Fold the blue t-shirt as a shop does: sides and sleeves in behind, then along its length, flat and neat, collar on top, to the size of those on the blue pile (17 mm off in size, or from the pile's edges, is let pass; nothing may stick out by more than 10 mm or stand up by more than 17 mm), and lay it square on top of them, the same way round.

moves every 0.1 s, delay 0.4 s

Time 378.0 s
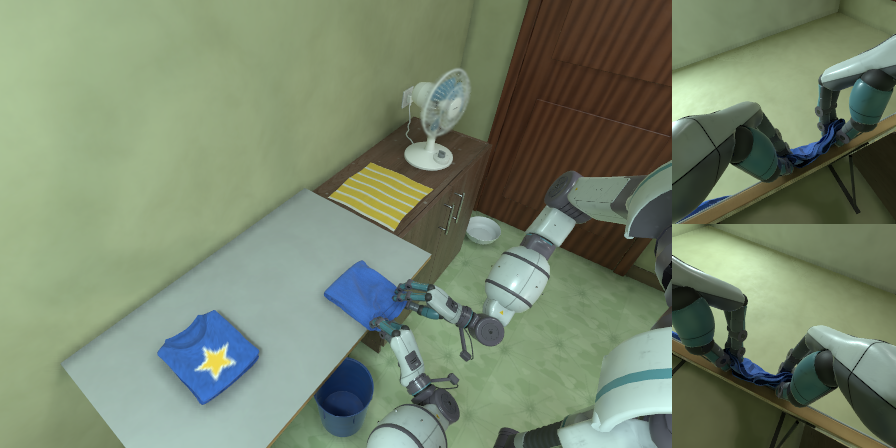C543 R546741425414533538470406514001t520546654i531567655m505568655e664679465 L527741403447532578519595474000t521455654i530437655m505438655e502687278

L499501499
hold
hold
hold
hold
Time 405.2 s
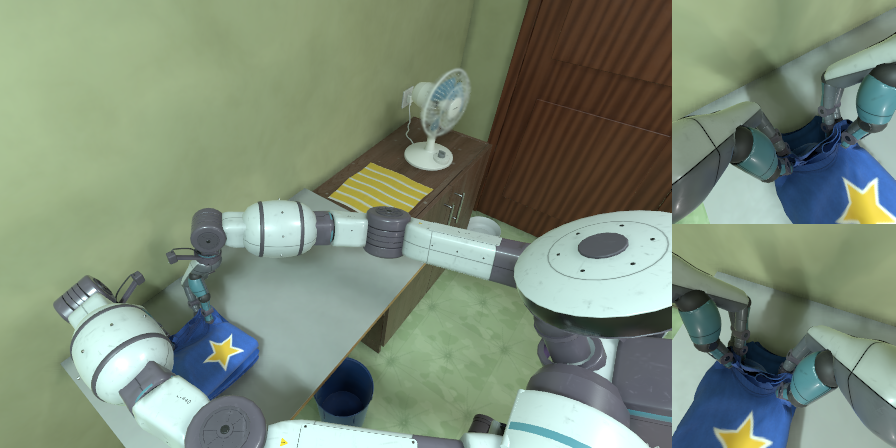C543 R413727402523578442437557553000t520545654i531566654m505566654e531684436 L392726382559578478551443436000t521455654i530437655m506439655e458666303

R501501501500501499500 L500500501
Lt504469488i498519491m501509495
R500500500 Lt503476492i499515494m501507497
Li497514494
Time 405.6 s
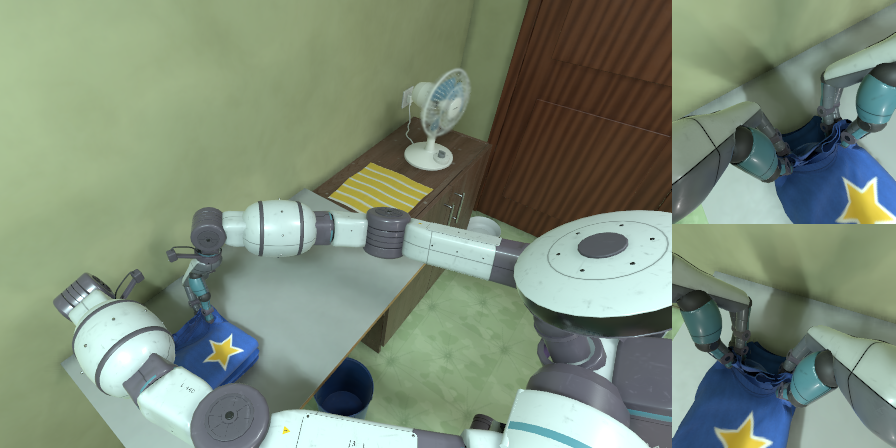C543 R413727402523577440438559552000t520545654i531566654m505566654e531684436 L392727382560576476549441436000t521455654i530437655m506439655e459666307

Lm501507496
Li497515494
hold
R500499500t505530488i499485493m501493496 L500500500t503480493i498511496m500504497
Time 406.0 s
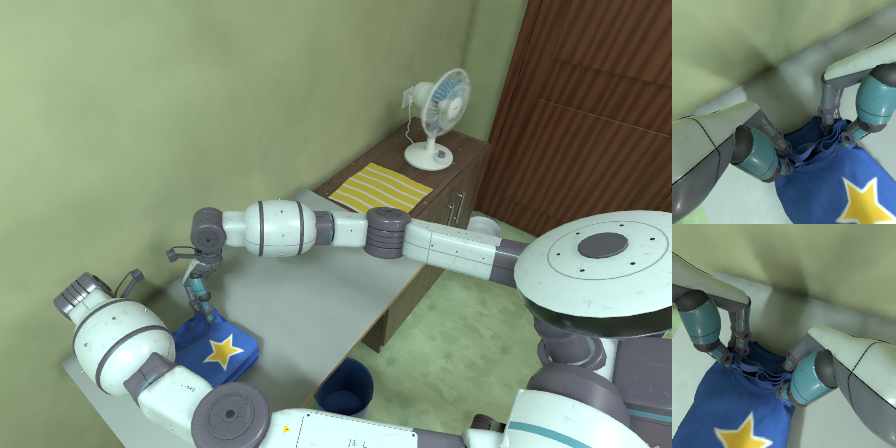C543 R413727402523577440439559553000t520545654i531566654m505566654e531684436 L392727383560576476549441436000t521455654i533438655m506438655e459666308

R501498499t503510495i499501498m501505499 L500499499t502495497i498495500m500491499
R502498499t502490499i499516500m500518500 L500498498t501511499i499481501m500481500
R501498500t501483500i499520501m500518501 L500498499t502516499i499477500m499478500
R500498501t501480501i499519501m500517501 L500499500t501517500i499477498m500480501
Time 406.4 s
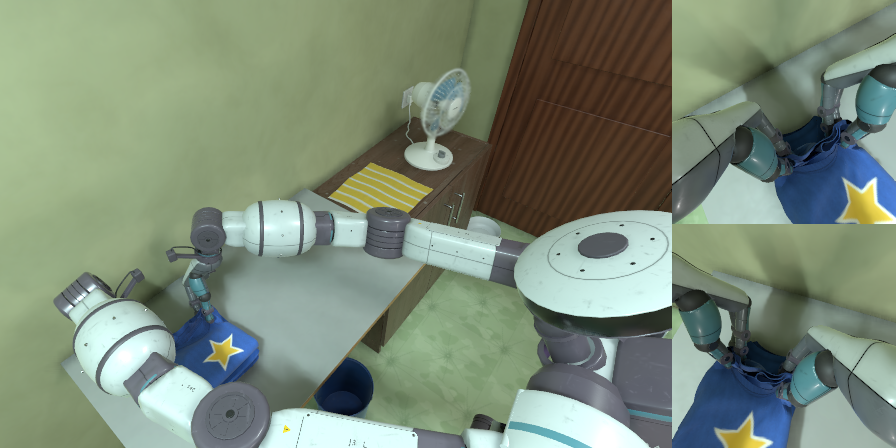C543 R413727402523577440439559553000t520545654i531566654m505566654e531684436 L392727383560576476549441436000t520455654i532438655m506438655e459666308

R499498501t500490500i500509500m500508500 L499500501t500508500i500488498m501483501
R498499501500500501500t500497500i500502500m500502500 L498501501500501500500i500496500m501485502
R498499501501500501500t500501500i500498500 L499501501501501500500i500501500m501489501
R499499502502500502500 L499500501502500501500
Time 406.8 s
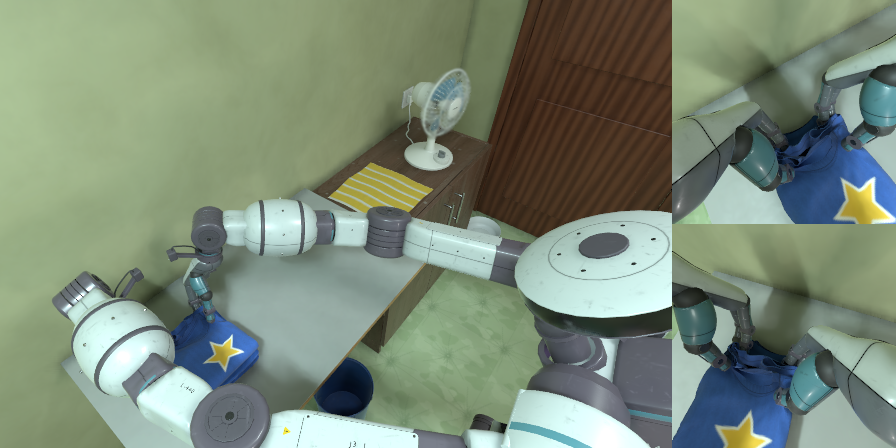C543 R414726402523577440439559553029t521534653i530583655m505584654e531684436 L392725382560576476549441436026t521467653i530420655m505423653e459666307

R499498501502500502500m500499500 L499500501502500502500m500493502
R499498501502500502500 L498500501502500502500
R498498502502500503500e501497505 L498500501503500502500m499497502
R498498502503500503500e503496506 L498500501503500502500m499499501
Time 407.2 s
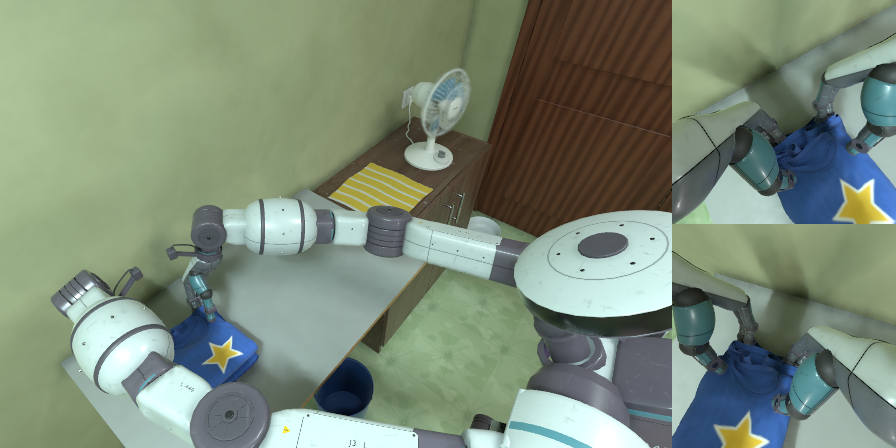C543 R414725403522578441438558553039t521528653i530588655m506588655e531683437 L391724383559577477549442435040t521472653i530412654m507410653e459665307

R499498502503500503500 L499499501503500503500m499500501
R499498502503500503500 L499498501503500503500m499501501
R499498502503500503500 L499498500504500503500m500504500
R499498501503500503500 L499499502504500503500m500505499
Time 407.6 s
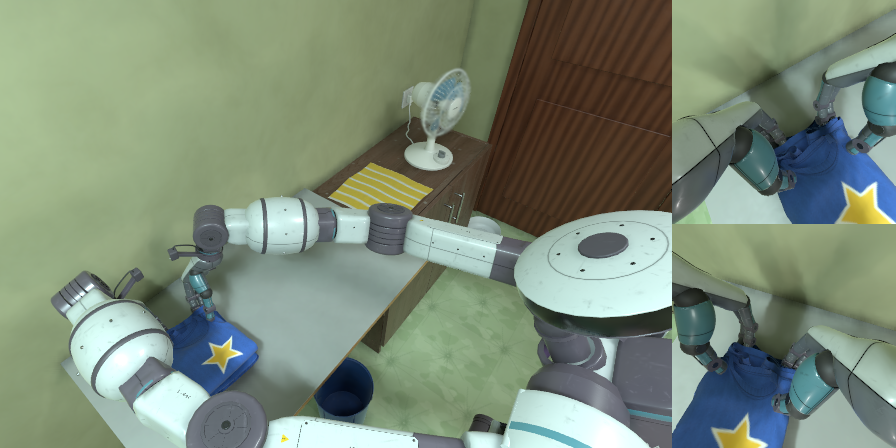C543 R413725404519580444436554555038t521529653i530587655m506587654e532683438 L391724383556580479551446433041t521472653i530413654m506407655e458665304

R498499502504500504500 L497499502504500504500
R497499502505500505500 L497499503504500504500
R497499503505500505500 L497500502505499505500e499498484
R498499503505500505500 L497500502506500505500
